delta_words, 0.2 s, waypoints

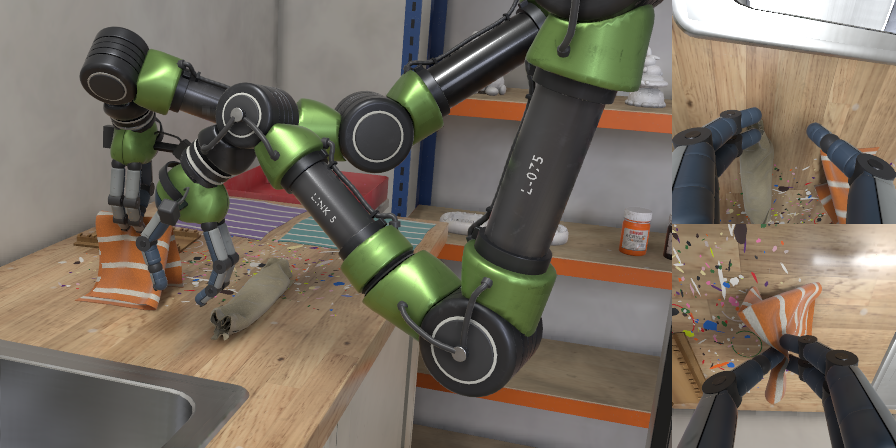R -276 307 1077, -5 100 1, -16 0 -99, 0, tips 0 -8 145, 12 4 147, -12 4 147. L -172 338 907, -10 99 3, -96 -10 27, 44, tips 0 31 146, 12 -30 147, -12 -30 146. Base. Camera 1330, 1 27 96, 100 -5 0

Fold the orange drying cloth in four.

R right 5 up 16 away 20 tipaway 1 ccw 9 tipleft 1t500518491i500487493m500485492 L right 0 tipaway 0 open 1t500500500i500500500m500500500 B500500500
